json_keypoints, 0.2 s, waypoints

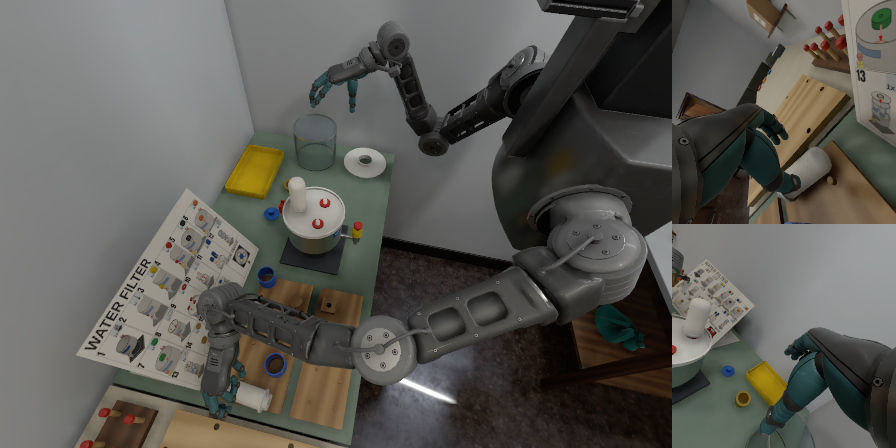R 509 -244 1114, 24 9 -97, 91 33 25, 96, tips 15 -12 123, 21 106 124, 4 106 125, -13 107 122. L 593 480 849, -32 21 -93, -12 -98 -18, 58, tips 15 -10 124, 24 -84 125, 6 -83 125, -10 -40 66. Base. Camera 374 519 1638, 8 -56 -82, -98 -19 3
{"right": {"points": [480.4, -254.9, 1230.1, 456.2, -263.5, 1099.3, 561.5, -224.7, 1128.8], "thumb": [15.1, -12.2, 123.0], "index": [21.1, 105.7, 124.2], "middle": [4.0, 106.3, 125.3], "ring": [-12.5, 106.7, 121.6]}, "left": {"points": [631.1, 455.3, 959.7, 588.3, 441.8, 841.7, 597.4, 518.2, 855.5], "thumb": [15.1, -10.4, 124.2], "index": [23.7, -83.5, 125.2], "middle": [6.2, -83.5, 124.7], "ring": [-10.3, -40.0, 66.3]}, "base": [0.0, 0.0, 0.000]}

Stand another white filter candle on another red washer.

{"right": {"points": [479.9, -254.0, 1230.1, 455.8, -262.5, 1099.3, 561.0, -223.7, 1128.8], "thumb": [14.9, -12.0, 123.1], "ring": [-12.6, 106.7, 121.6]}, "left": {"points": [630.1, 448.9, 924.8, 586.4, 437.0, 807.0, 596.7, 513.4, 821.6], "thumb": [15.2, -10.1, 124.2], "index": [23.7, -83.7, 125.2], "middle": [6.2, -83.7, 124.7], "ring": [-10.3, -40.1, 65.5]}, "base": [-0.2, 0.1, 0.000]}
